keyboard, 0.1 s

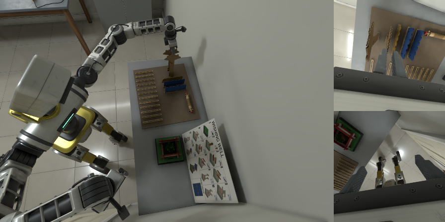R -156 674 -18, 0 100 0, -50 0 -86, 110. L 78 857 800, 17 98 -1, 19 -5 -98, 13. Base. Camera 1123, 4 92 40, 100 -4 0

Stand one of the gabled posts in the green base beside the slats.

-
